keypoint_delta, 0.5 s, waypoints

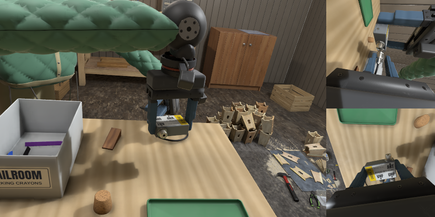R 44 265 453, 1 100 -4, -94 0 -34, 75. L 1 267 504, -39 15 -91, -21 -97 -7, 25. Camera 372, 5 44 89, 99 -10 0

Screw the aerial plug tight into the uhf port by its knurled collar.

R500498500488501496511501505 L469453489547621516575568526
